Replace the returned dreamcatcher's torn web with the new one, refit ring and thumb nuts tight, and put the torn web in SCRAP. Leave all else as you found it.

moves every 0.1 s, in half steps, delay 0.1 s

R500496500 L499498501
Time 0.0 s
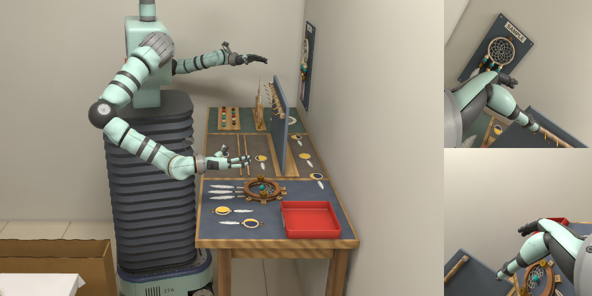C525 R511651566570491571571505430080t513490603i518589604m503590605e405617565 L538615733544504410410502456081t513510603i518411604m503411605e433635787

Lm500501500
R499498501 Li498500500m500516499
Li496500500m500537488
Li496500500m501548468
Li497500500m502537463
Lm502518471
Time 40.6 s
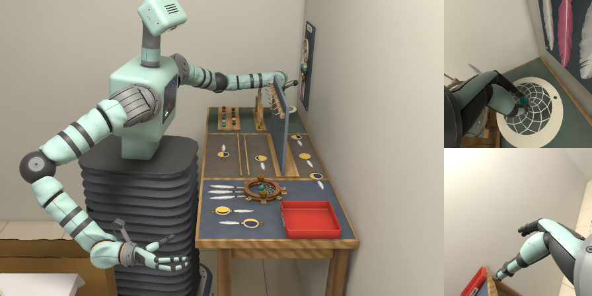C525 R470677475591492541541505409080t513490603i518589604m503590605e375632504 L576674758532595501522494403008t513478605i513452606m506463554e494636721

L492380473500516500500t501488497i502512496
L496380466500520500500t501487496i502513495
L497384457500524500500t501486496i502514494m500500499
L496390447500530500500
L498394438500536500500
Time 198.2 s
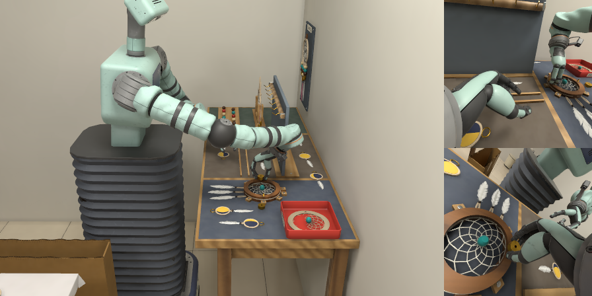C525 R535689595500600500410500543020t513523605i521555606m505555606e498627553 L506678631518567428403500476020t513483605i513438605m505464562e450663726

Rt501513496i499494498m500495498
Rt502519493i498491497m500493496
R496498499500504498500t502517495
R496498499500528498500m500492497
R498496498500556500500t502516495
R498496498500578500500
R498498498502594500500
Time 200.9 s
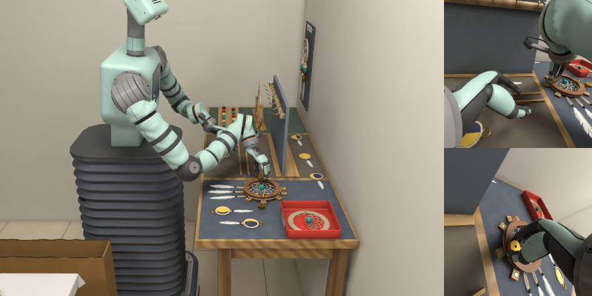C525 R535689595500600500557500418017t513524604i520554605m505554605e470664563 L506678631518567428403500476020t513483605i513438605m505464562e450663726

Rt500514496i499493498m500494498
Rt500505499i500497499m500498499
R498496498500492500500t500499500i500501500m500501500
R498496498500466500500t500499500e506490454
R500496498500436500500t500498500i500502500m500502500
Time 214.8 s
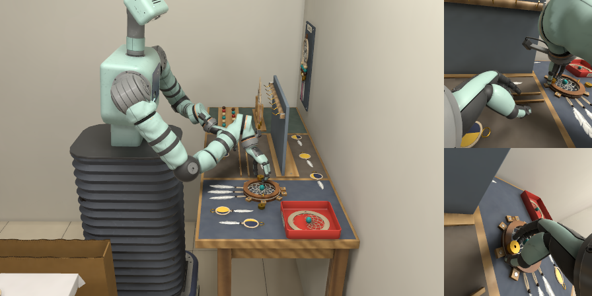C525 R534689595500600500557500418034t512516604i520562605m506562605e469664565 L506678631518567428403500476020t513483605i513438605m505464562e450663726

R499468496500486500500
R499470494500458498500
R498478486500430498500e530454373
R497488472500410502500
R495494462500400502500
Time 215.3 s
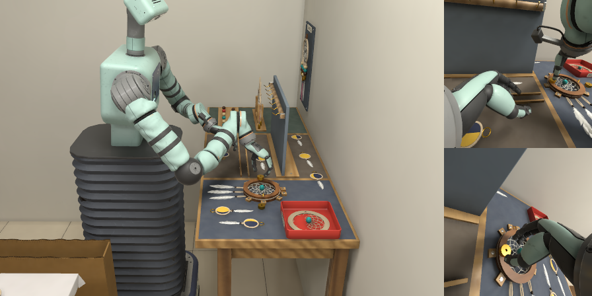C525 R535683594501600499584499446034t513516604i520562605m506563605e472660552 L506678631518567428403500476020t513483605i513438605m505464562e450663726

R494496456500398502500
R494496454500396502500
R494496454500396502500
R494496452500396502500
R496496452502396502500
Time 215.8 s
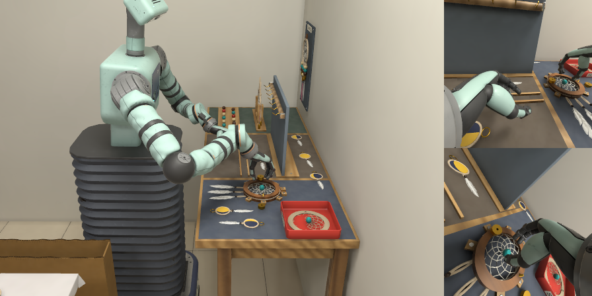C525 R533683582500600498592501540034t513516604i520562605m506563605e468638516 L506678631518567428403500476020t513483605i513438605m505464562e450663726

R500496451502398502500e499444472
R501496449500400502500e509474494
R500494451502398500500
R496494456502396502500
R497494458502396502500
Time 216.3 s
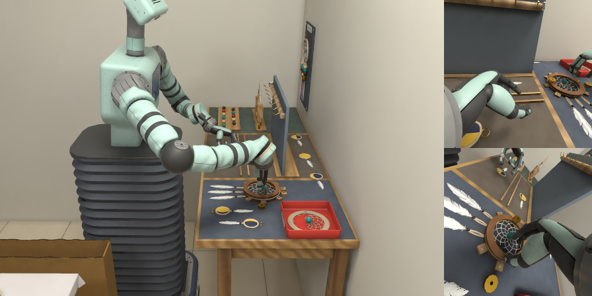C525 R533683568500600499518501598034t513516604i520562605m506563605e468626509 L506678631518567428403500476020t513483605i513438605m505464562e450663726

R496494456500396502500
R497496458498396500500
R495500462498396500500
R496506468498398502500
R497512480498396502500
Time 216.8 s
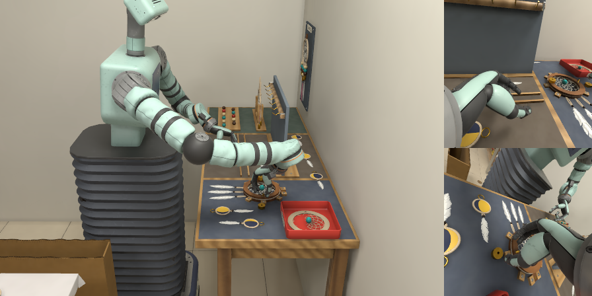C525 R532683557501600500428500569034t513516604i520562605m506563605e482625521 L506678631518567428403500476020t513483605i513438605m505464562e450663726

R498514490498402500500
R498512498498416500500
R498508500496438501500
R498502500498470498500
hold
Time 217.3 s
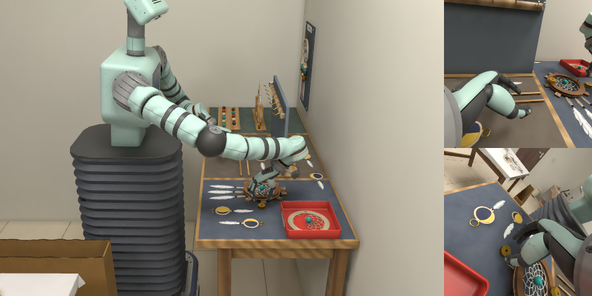C525 R532687555500600500400500501034t513516604i520562605m506563605e490625533 L506678631518567428403500476020t513483605i513438605m505464562e450663726

hold
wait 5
R498496502
hold
hold
R496508501
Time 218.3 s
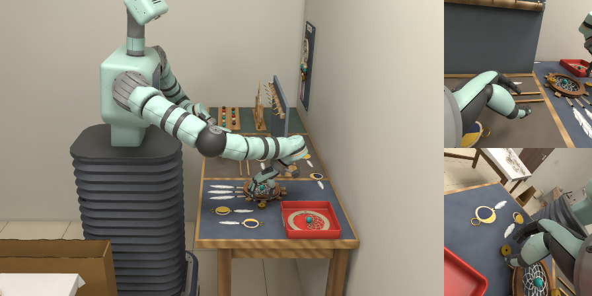C525 R532687555500600500400500501034t513516604i520562605m506563605e490626533 L506678631518567428403500476020t513483605i513438605m505464562e450663726

R494520501
R496524501
R498524500
R498518500
R498510500
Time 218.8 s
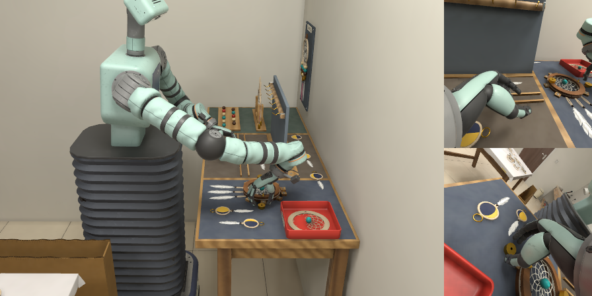C525 R532692555500600500400500501034t513516604i520562605m506563605e490629535 L506678631518567428403500476020t513483605i513438605m505464562e450663726

R498504500
hold
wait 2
Rt500505500i500495500m500495500
hold
Ri500495500m500495500
